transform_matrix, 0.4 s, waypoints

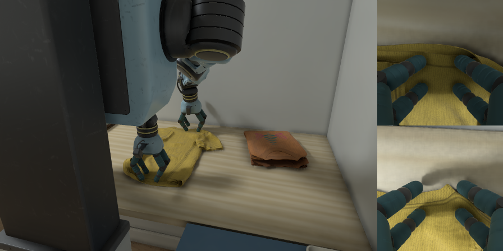R 625 -38 20, 23 -1 -97, 5 -100 2, 36, tips 18 -26 131, 19 26 131, -19 26 131, -19 -26 131. L 238 -14 16, 0 0 -100, -5 100 0, 30, tips 19 23 131, 19 -23 131, -19 -23 131, -19 23 131. Base. Camera -413 -333 465, 89 27 -38, 28 -96 -2
right matrix: 0.973 0.049 0.227 0.625 0.052 -0.999 -0.009 -0.038 0.226 0.020 -0.974 0.020; gripper: 0.036; thumb: 0.018 -0.026 0.131; index: 0.019 0.026 0.131; middle: -0.019 0.026 0.131; ring: -0.019 -0.026 0.131
left matrix: -0.999 -0.051 0.004 0.238 -0.051 0.999 -0.003 -0.014 -0.003 -0.003 -1.000 0.016; gripper: 0.030; thumb: 0.019 0.023 0.131; index: 0.019 -0.023 0.131; middle: -0.019 -0.023 0.131; ring: -0.019 0.023 0.131
base: 0.000 0.000 0.000

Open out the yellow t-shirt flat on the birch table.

right matrix: 0.972 0.049 0.228 0.625 0.052 -0.999 -0.008 -0.038 0.227 0.019 -0.974 0.020; middle: -0.019 0.028 0.131
left matrix: -0.999 -0.043 0.002 0.223 -0.043 0.999 -0.003 -0.014 -0.002 -0.003 -1.000 0.014; gripper: 0.031; thumb: 0.019 0.024 0.131; index: 0.019 -0.024 0.131; middle: -0.019 -0.023 0.132; ring: -0.019 0.024 0.131
